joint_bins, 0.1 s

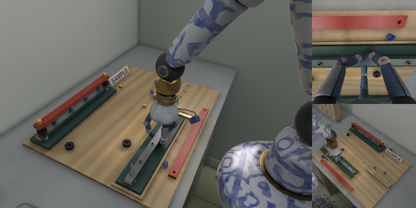R joints -12 23 -11 127 10 31 -67, 419 18 52, 0 1 -100, 50 87 1, 11, tips 0 -5 145, 5 3 145, -26 15 146. Torso joints 545. Base. Camera 246 485 564, 32 -73 -61, -89 -44 6

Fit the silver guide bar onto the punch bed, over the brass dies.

128 129 128 128 128 127 128 35 128 124 133 133 131 137 122 131 135 128 128 128 128
